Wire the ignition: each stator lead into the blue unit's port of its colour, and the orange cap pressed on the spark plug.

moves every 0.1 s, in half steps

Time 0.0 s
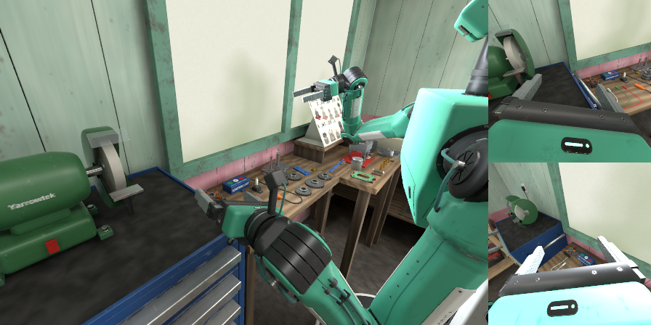C523 R553526471405530493492497600110e642577527 L491564355447508584581534548110e574634322

R502498499 L502498499
B500504500
B499514500
B497528500
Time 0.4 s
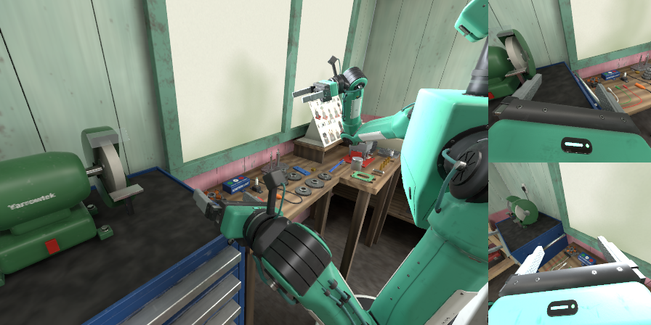C523 R552526470405530493492498600110e641576525 L490564353447508584581534548110e573634319

B495541501
B494551501
B494557501
B494559501
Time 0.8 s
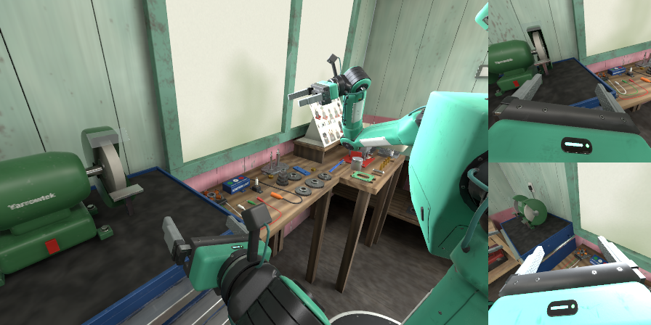C523 R543526445405530493492497600110e633576504 L481564329446508584581534548110e565634299

B494557501
L503498501 B495553500
B496545500
B497534501
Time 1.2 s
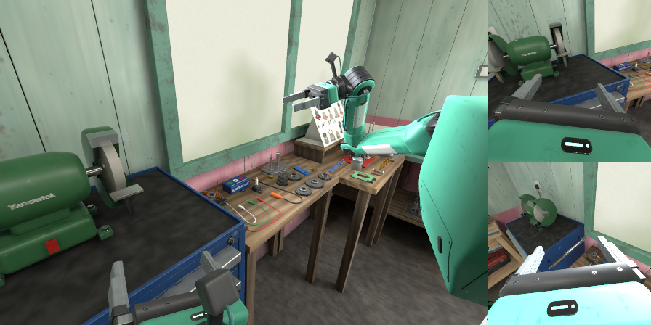C523 R534526424405530493492497600110e625576483 L473564308446508584581534548110e557634278

R504500505 B498521501
hold
hold
hold
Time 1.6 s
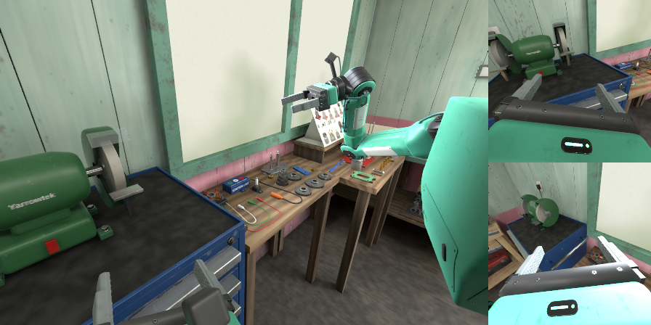C523 R534526422405530493492498600110e623577478 L473564306446508584581534548110e555634273

hold
hold
hold
hold
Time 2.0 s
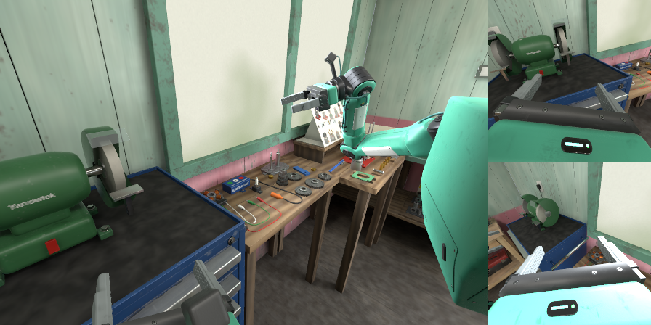C523 R533526421405530493491497600110e622576478 L472564305446508584581534548110e555634273

hold
R480508514499496507460
R455520527500490513460
R442536537504484518460
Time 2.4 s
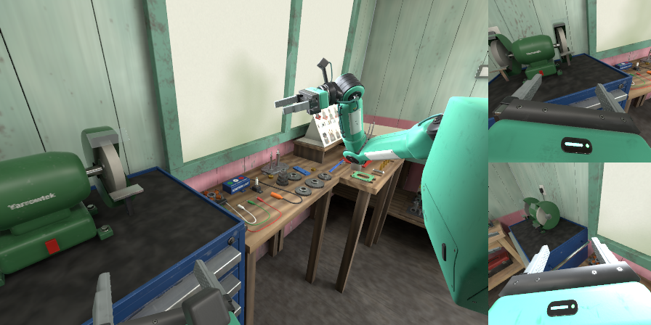C523 R527529426404524487486497599076e626582476 L472564305446508584581534548110e555634273

R440548538508480523460
R452554530512478525460
R465554520512478527479
R476552511513480529500
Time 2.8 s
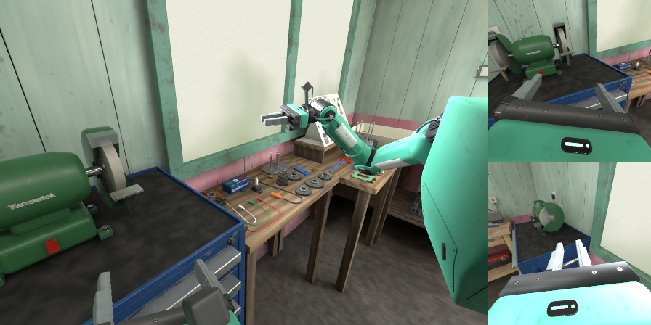C523 R517541432404508472471484595026e638593471 L473564305446508584581534548110e555634273

R484552507512484532500
R490550511507490534500
R495548518502494534500e541518484
R496552530492504530500
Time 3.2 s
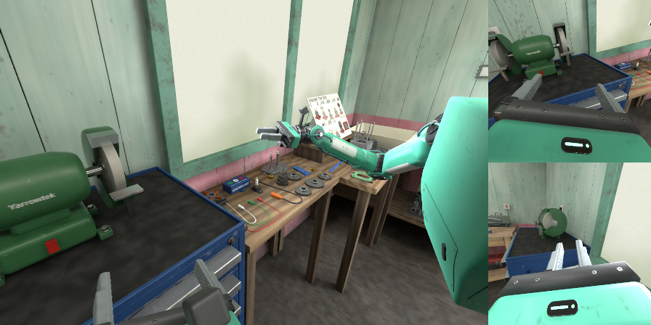C523 R514551434407488465469474591026e649597468 L473564305446508584581534548110e555634273

R495564542480512524500
R498568543473516517500
R502568539469516510500
R505562531468516506500
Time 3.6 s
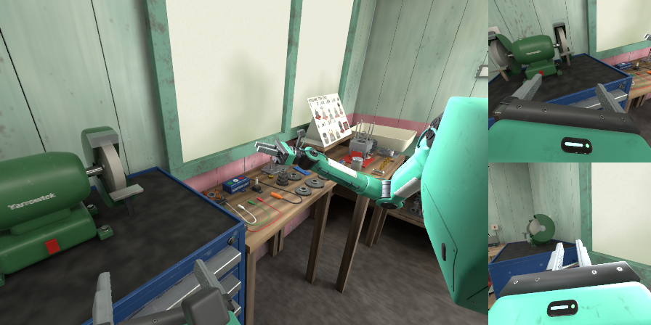C523 R514568445407469481483492598026e650618446 L472564305446508584581534548110e555634273

R504556524467518504500
R503546516467518504500
R501538513469520505500
R496530511471524504500
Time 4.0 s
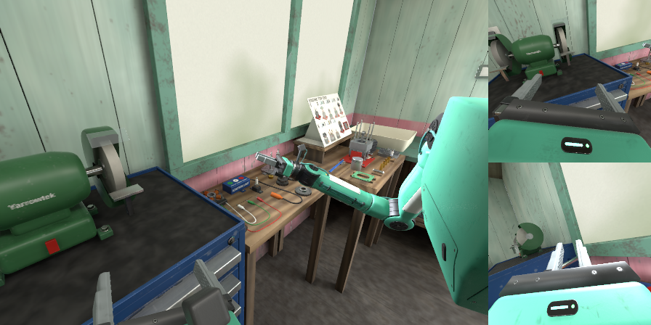C523 R514578449407464503497515599026e651629428 L472564305446508584581534548110e555634273

R490522507475526503500
R485518505479528497500e506462576
R484520507481530491500e497446605
R483530510484530483500e481456579
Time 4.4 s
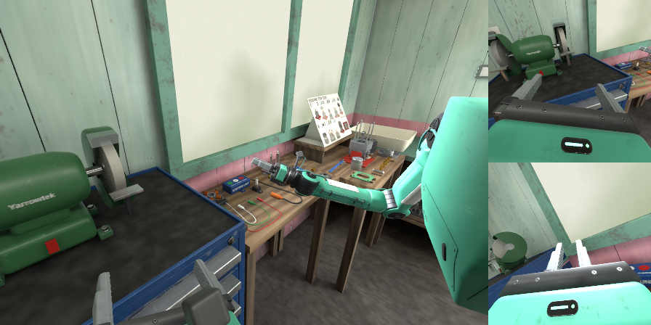C523 R510583450409470529519531593026e651623438 L472564305446508584581534548110e555634273

R480534505487526475500e465472549
R479536503490522469500e461480535
R480540500492520468500e457484526
R483540497493518466500
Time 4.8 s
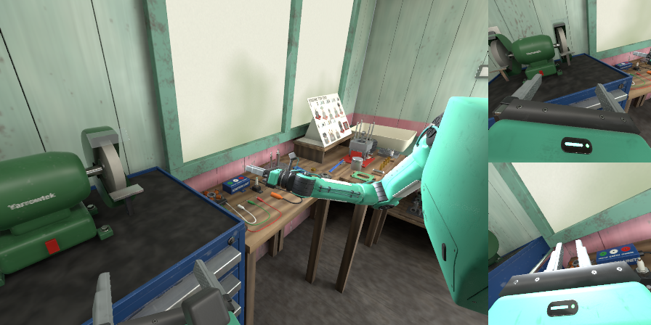C523 R506592451411493545541530586026e643619446 L472564305446508584581534548110e555634273

R484540494493514466500
R488538492493512466500
R490536492494510463500
R491534489494508463500
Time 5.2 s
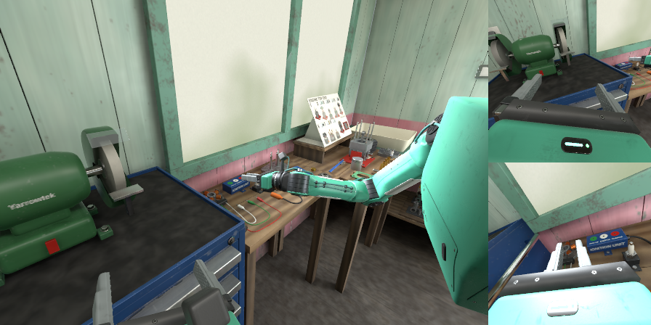C523 R502601449417518553556521580026e634617449 L472564305446508584581534548110e555634273

R492532488494508463500
R494530487492508464500
R494526487492508464500
R496522486491508465500
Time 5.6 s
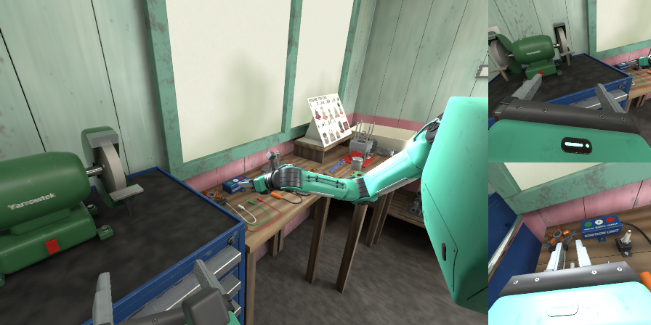C523 R501608447429543556565508576026e623615448 L472564305446508584581534548110e556634273

R499514487489510466500
R499508487486514469500
R499502489486516474500
R500498491486514480500
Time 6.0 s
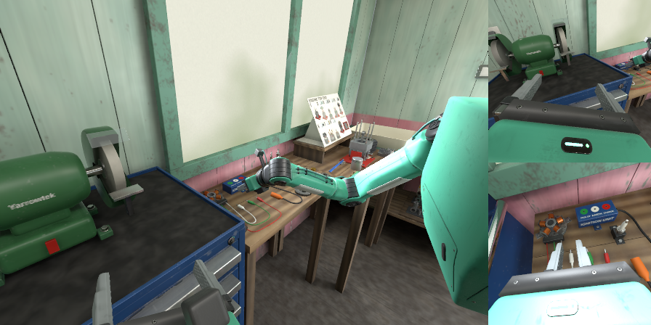C523 R500609444446562557573501569026e610614445 L472564305446508584581534548110e556634273

R499494494490512487500
R500496496495508494500
R502496499497504497500
hold
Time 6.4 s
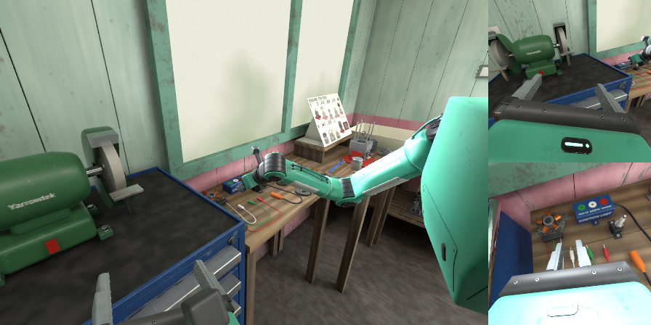C523 R500609444452567556576500565026e604613442 L472564305446508584581534548110e556634273

hold
R502500499
hold
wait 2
R504498498
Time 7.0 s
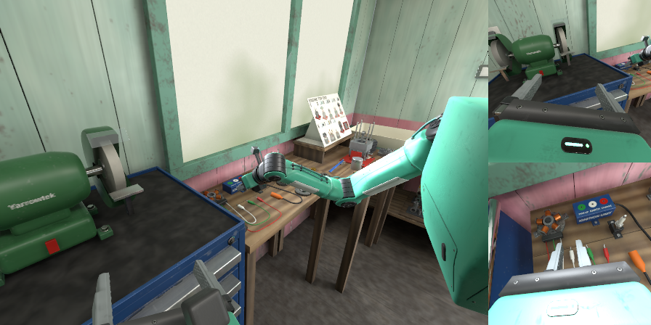C523 R500609444452567556576500565026e604613442 L472564305446508584581534548110e556634273

hold
hold
hold
R500510500497498497500
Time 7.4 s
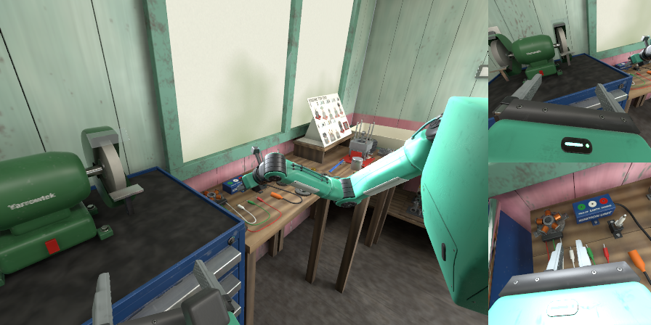C523 R500609443452567556576500565026e604614442 L472564305446508584581534548110e556634273

R497522499492496493500
R497540499488494488500
R498552496485492487500
R501560497489494490500e510514489
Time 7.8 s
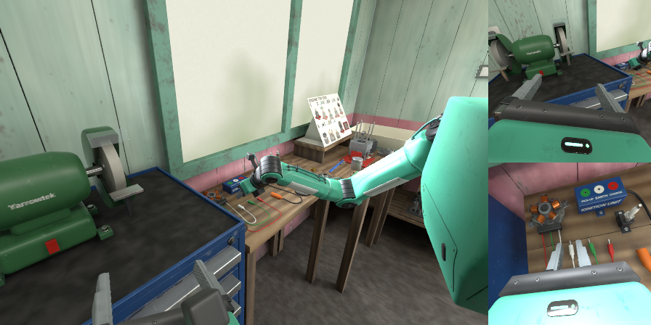C523 R499619443456576547573500568026e605614442 L472564305446508584581534548110e556634273

R501558497492496493500e511514486
R501550497e511512491
R502540499e510508493
R502530499e508508494
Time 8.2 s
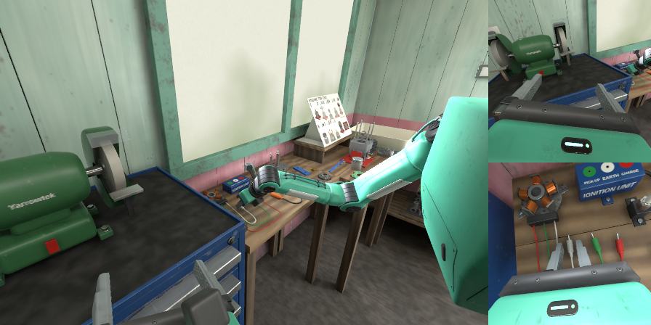C523 R499629443457578545572500569026e607617439 L472564305446508584581534548110e555634273

R502520499
R502510499
hold
R503504501499500498500
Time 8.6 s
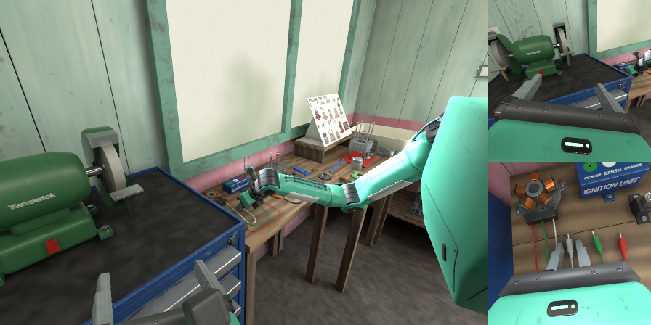C523 R499632443457578545572500569026e608618439 L473564305446508584581534548110e555634273

hold
R503504501499500498474
hold
R503504503
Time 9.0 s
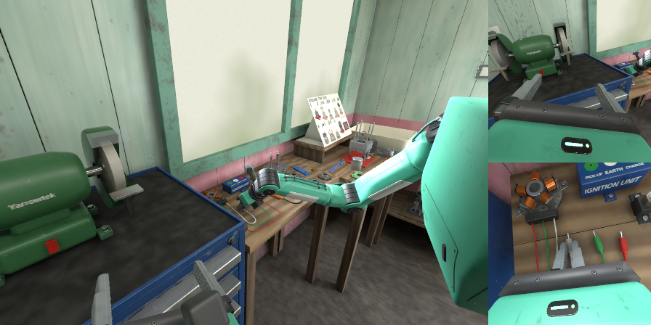C523 R499632443457578544572500569011e608618439 L472564305446508584581534548110e555634273

hold
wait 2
R502486504496504500500
R502468505490510502500
R501456506484518507500
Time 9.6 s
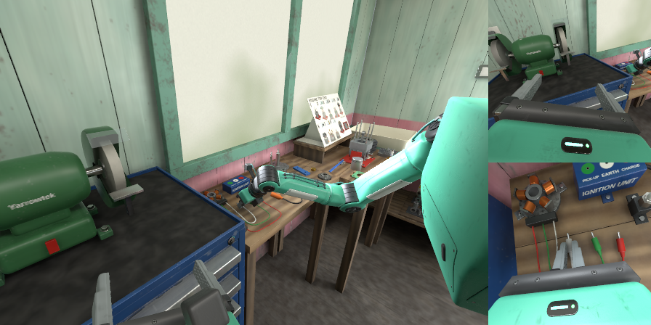C523 R499629443458580543574503567010e607617439 L472564305446508584581534548110e555634273

R501458506478522510500
R501460511475524512500
R500462513475526512500
R499466516476526509500
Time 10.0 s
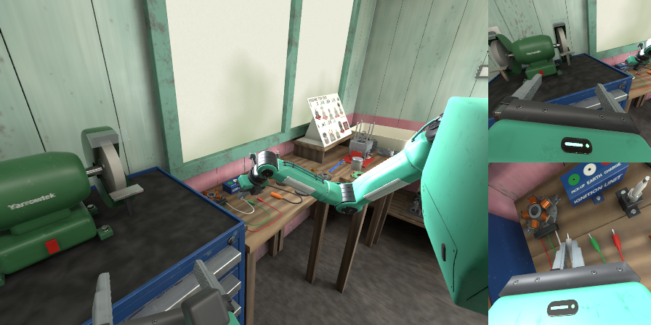C523 R499620446458584536584521550010e603617436 L472564305446508584581534548110e555634273

R498468519476526509500
R498470521475526512500e480500480
R498472521475526512500e479502479
R497476523476526511500
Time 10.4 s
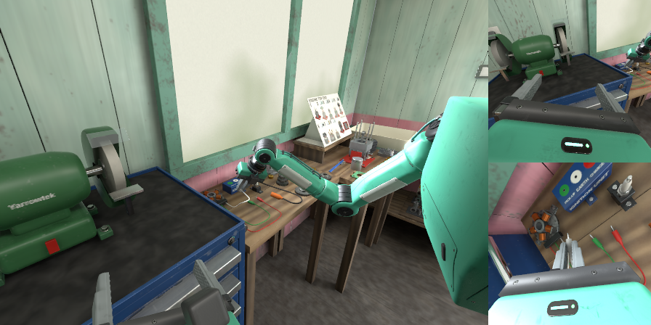C523 R498614450458586527589535527010e599617433 L472564305446508584581534548110e555634273

R498476525476526511500
R497478528476526509500
R497480528474526510500
R496480530475526512500
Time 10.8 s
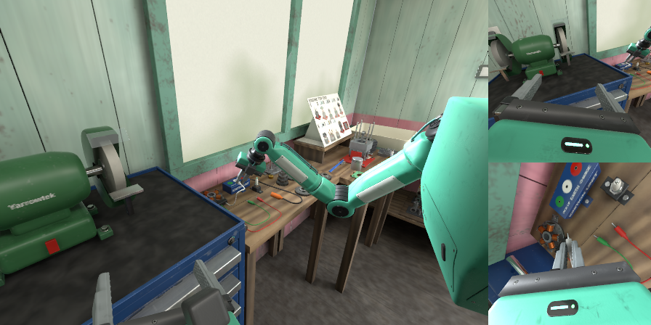C523 R497610456456588519589545502010e595616431 L472564305446508584581534548110e555634273

R498484529475526512500
R498486529476526511500
R496486530476526511500
R496488530475526512500
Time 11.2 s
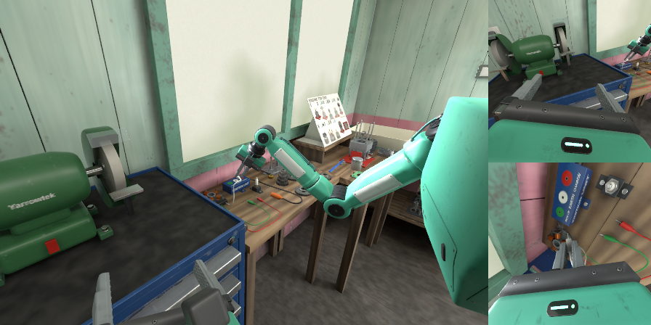C523 R496607463451587511583550475010e591615429 L472564305446508584581534548110e555634273

R496490530475526512500
R496492530476526511500e480494485
R498494529476526509500
R498498529476526509500
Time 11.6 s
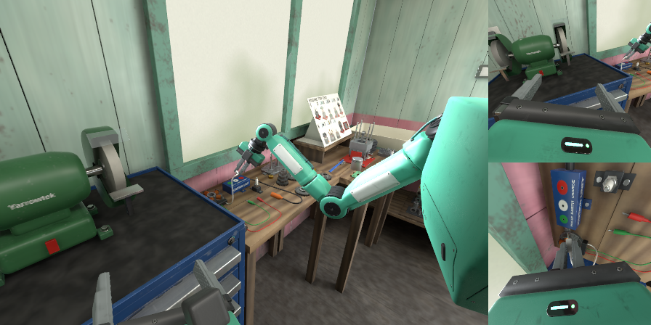C523 R495605469446584504572549450010e588614426 L472564305446508584581534548110e555634273

R498498529475526512500
R497498528475526512500
R497500528476526511500
R496502526476526511500
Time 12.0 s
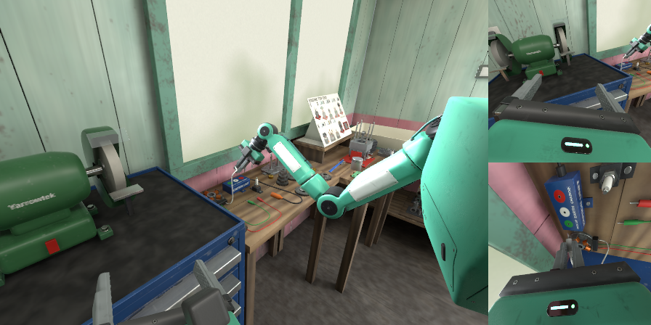C523 R494605476439579500556542429010e585613424 L472564305446508584581534548110e555634273

R498504525475526512500
R499506522474526510500
R498508521476526509500
R499508518476526511500e486498480
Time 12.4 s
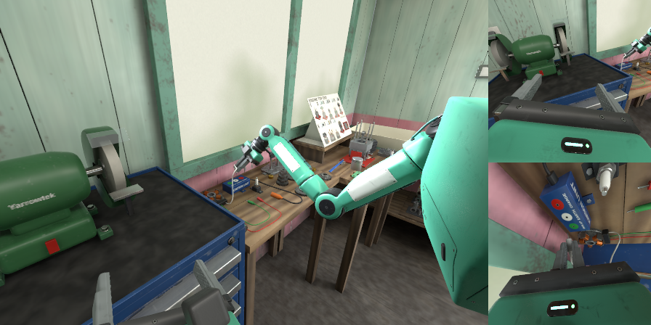C523 R493607481433574497537530412010e583613421 L472564305446508584581534548110e555634273

R500510515475526512500e485498476
R499512512475526512500
R499512512476526511500
R500514509477524508500
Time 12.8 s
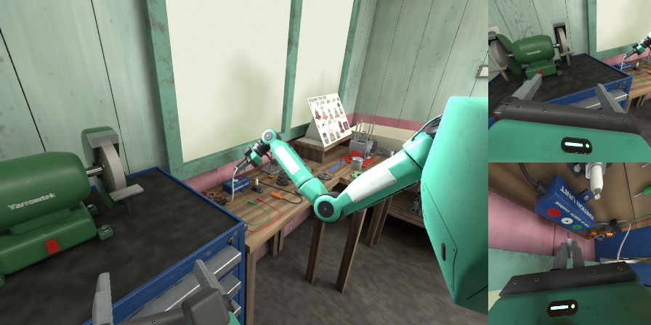C523 R493610484426567497517514402010e581613416 L472564305446508584581534548110e556634273

R501514506477522508500
R502510504482518508500
R503508501487514506500
R504504498493508503500
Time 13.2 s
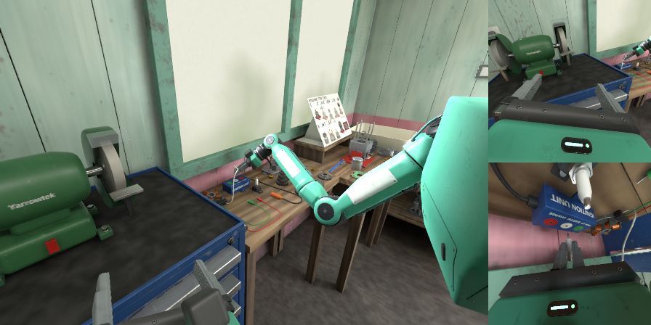C523 R492613485422563499502501400010e580614412 L472564305446508584581534548110e556634273

hold
hold
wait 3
R500496500
hold
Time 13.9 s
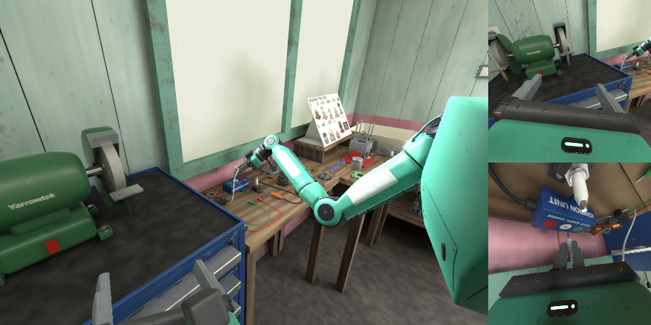C523 R492613485422562499501500400010e580614411 L472564305446508584581534548110e556634273

R503496501
hold
hold
R503504501501500502500
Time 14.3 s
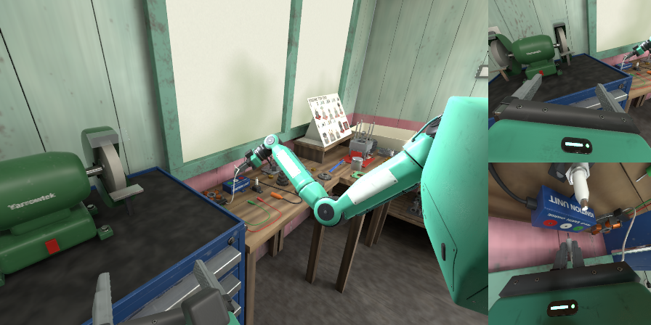C523 R493613485422562499501500400010e580614412 L472564305446508584581534548110e556634273

R505508502502500505500
R505512502
R503510501
R503510501
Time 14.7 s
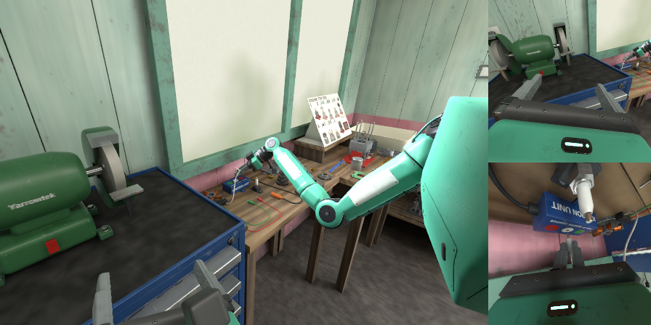C523 R493615486420561500501501400010e581615411 L472564305446508584581534548110e556634273

R502510499
R502512499
R502510499
R503508501
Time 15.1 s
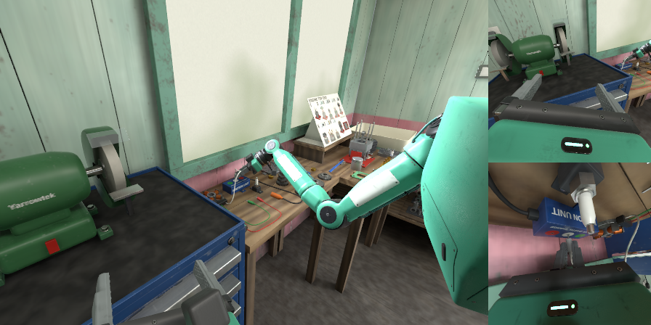C523 R493618486420560500501501400010e582616410 L472564305446508584581534548110e556634273

hold
hold
hold
R503510501
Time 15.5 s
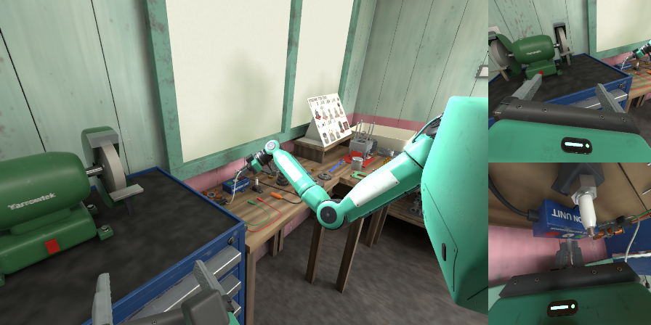C523 R493618486420560500501501400010e582616410 L472564305446508584581534548110e556634273

R503518501
R503522501
R503528501e499502494
R503534501
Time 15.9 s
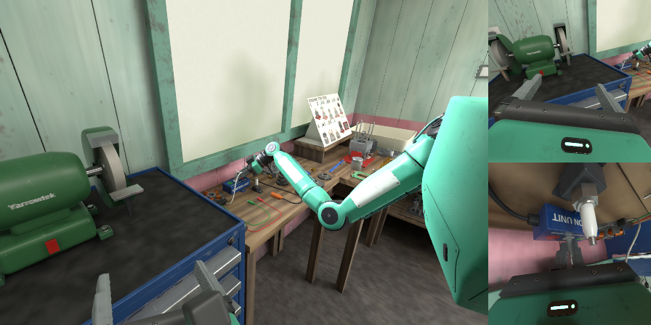C523 R493620486419559500501501400011e582617410 L473564305446508584581534548110e556634273

R503534501
hold
R503534501
hold
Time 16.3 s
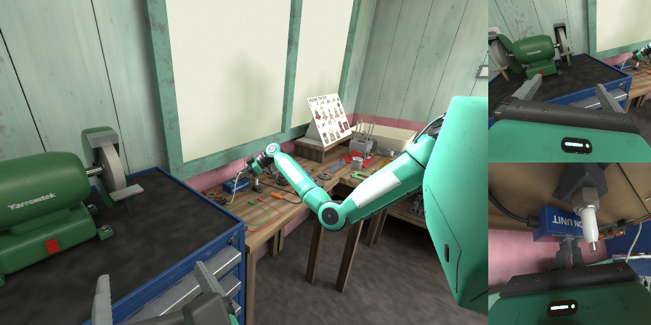C523 R493620486418558500501502400010e582617409 L473564304446508584581534548110e556634273

hold
R503524501
R503514501
R503502501
R503492501
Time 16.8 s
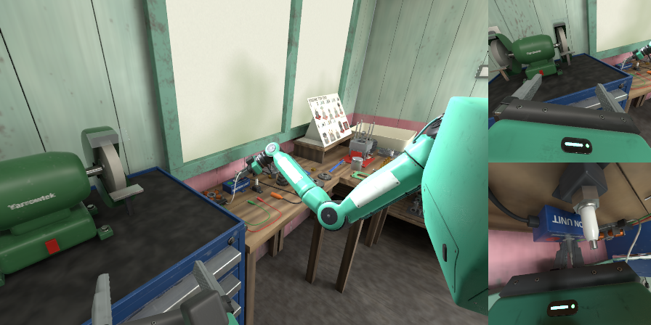C523 R493620486420560499501501400010e582617410 L472564305446508584581534548110e555634273

R504490500
hold
hold
hold
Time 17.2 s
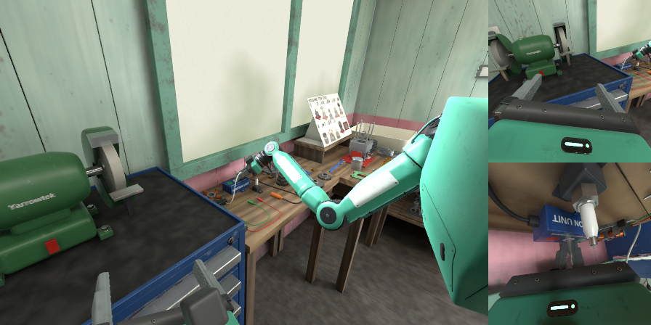C523 R493620486421561499501501400010e582616410 L472564305446508584581534548110e555634273

R504492500501500502511
R504494500
R504494500
R506496499
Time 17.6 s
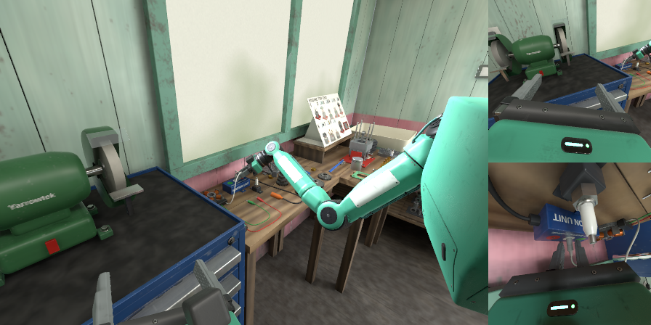C523 R493620486420561500501501400021e582616410 L473564305446508584581534548110e555634273

R519484498
R532472494502498499500
R533472491510490498500
R526480490519482494500
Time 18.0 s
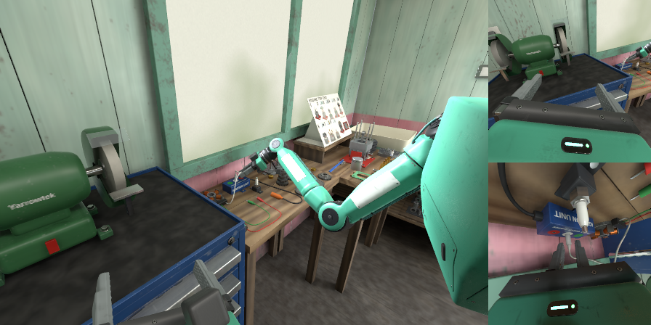C523 R499615485421561499504504400021e584618410 L472564305446508584581534548110e556634273

R522486490524478491500
R521486488527476492500e516506517
R522486486527474492500e516506517
R521488484528474489505
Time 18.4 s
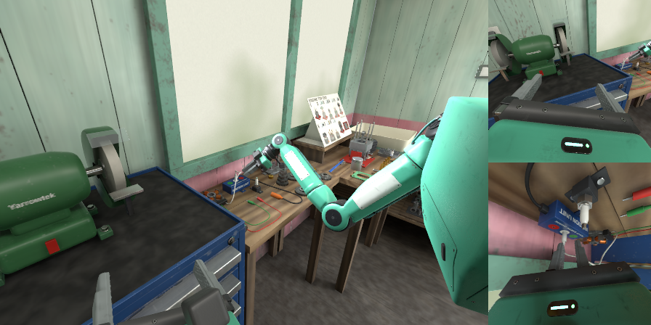C523 R503612482426567498523523405021e588620414 L472564305446508584581534548110e555634273

R519490483528474489500
R516490482527474492500
R515492480527476492500
R514492478526476490500
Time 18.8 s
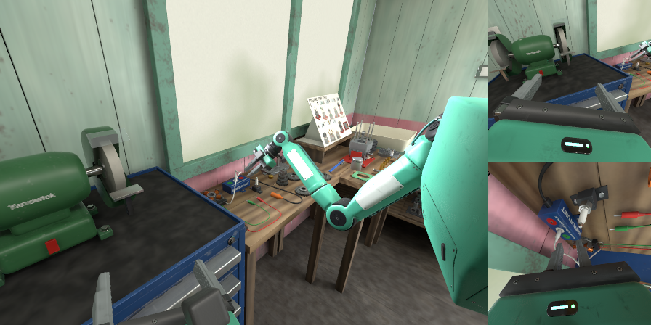C523 R506611478431573500542540418026e594621418 L472564305446508584581534548110e555634273

R512494479526474490500
R512494479527474492500e517504514
R512496477527474492500e518504510
R509496476527474492500
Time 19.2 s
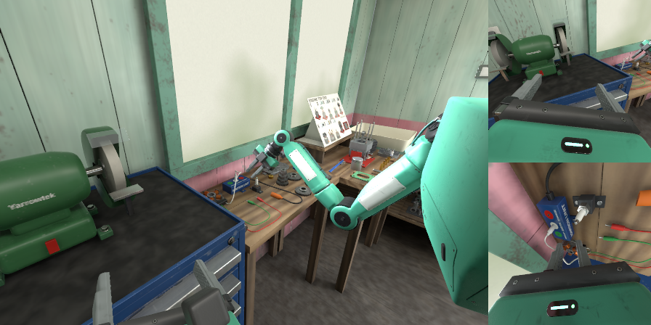C523 R509610473436577503560551438026e599623421 L472564305446508584581534548110e555634273

R507498477527476492500
R507498477526476490500
R506498475526474490500
R506500475527474492500
